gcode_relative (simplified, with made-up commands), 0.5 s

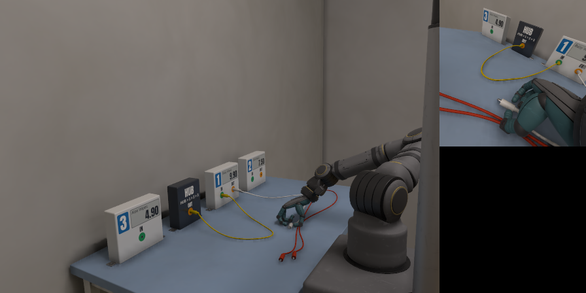R 357 -177 -2, -8 43 -90, 98 18 0, 10, tips 15 23 90, 15 55 91, 5 37 62. Base. Camera -89 860 489, 56 -81 -18, -83 -56 -5

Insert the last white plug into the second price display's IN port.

G91 G1 X0.0 Y0.0 Z0.0 A0.0 B0.0 C0.0 S2.3
M100 (thumb) 0.6 4.9 -0.5
M100 (index) 0.2 -7.3 -0.3
